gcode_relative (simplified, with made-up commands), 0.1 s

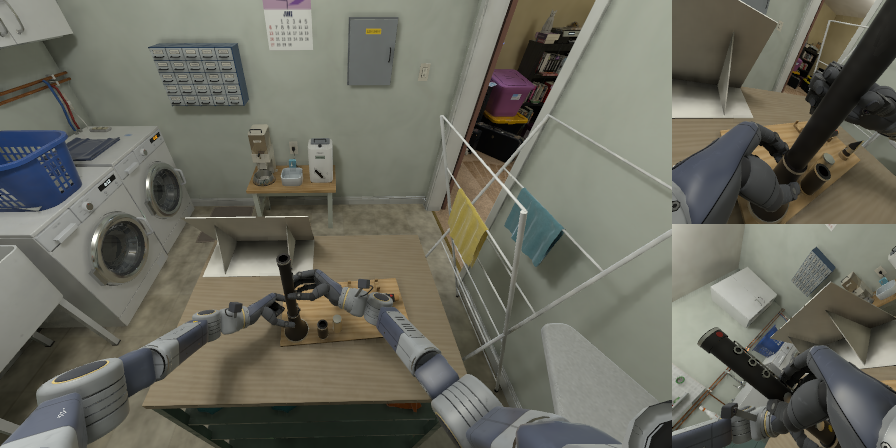R 538 77 223, -22 98 -1, 97 22 8, 21, tips 21 27 124, 21 64 126, 5 63 126, -12 62 122, -26 58 108. L 536 86 92, -23 -84 -50, -97 26 0, 31, tips 15 -21 125, 23 -65 125, 7 -68 125, -10 -43 56, -22 -42 51. Base. Head -5 42. Camera 113 -7 836, 74 -6 -67, -9 -100 0

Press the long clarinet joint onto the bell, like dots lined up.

T1 G91 G1 X0.0 Y0.0 Z0.0 A0.0 B0.0 C0.0 S6.9
T2 G91 G1 X0.0 Y0.0 Z0.0 A0.0 B0.0 C0.0 S15.5
